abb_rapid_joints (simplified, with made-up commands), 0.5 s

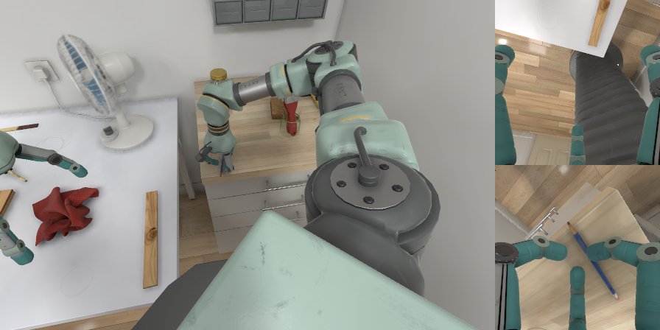R joints 75 69 -100 97 -121 79 -146, 429 -450 26, 0 0 -100, 90 -44 0, 25, tips 0 -21 132, 17 10 132, -17 10 132. L joints 104 8 -86 92 -116 117 -44, 451 -41 306, 0 0 -100, 0 -100 0, 142, tips 0 82 147, 71 -41 147, -71 -41 147. Torso joints 467. Camera 71 -67 629, 37 -54 -76, -82 -57 0
T_ROB_R: MoveAbsJ [75.2,69.3,-100.0,96.9,-121.4,79.5,-146.3], v10, fine, tool0;
T_ROB_R: g_MoveTo 24.5;
T_ROB_R: Set_thumb [0.0,-21.0,132.3];
T_ROB_R: Set_index [17.3,10.1,132.1];
T_ROB_R: Set_middle [-17.1,9.9,131.7];
T_ROB_L: MoveAbsJ [103.8,7.6,-85.7,92.0,-115.6,117.3,-43.7], v10, fine, tool0;
T_ROB_L: g_MoveTo 142.1;
T_ROB_L: Set_thumb [0.0,82.0,146.6];
T_ROB_L: Set_index [71.1,-41.0,146.5];
T_ROB_L: Set_middle [-71.1,-41.0,146.5];
Set_torso [466.8];

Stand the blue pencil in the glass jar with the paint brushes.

T_ROB_R: MoveAbsJ [73.0,67.9,-100.0,95.5,-121.5,77.0,-144.9], v30, fine, tool0;
T_ROB_R: g_MoveTo 26.8;
T_ROB_R: Set_thumb [0.0,-21.4,132.7];
T_ROB_R: Set_index [18.9,10.7,132.7];
T_ROB_R: Set_middle [-18.7,10.7,132.9];
T_ROB_L: MoveAbsJ [103.7,7.5,-85.7,91.9,-115.6,117.3,-43.7], v10, fine, tool0;
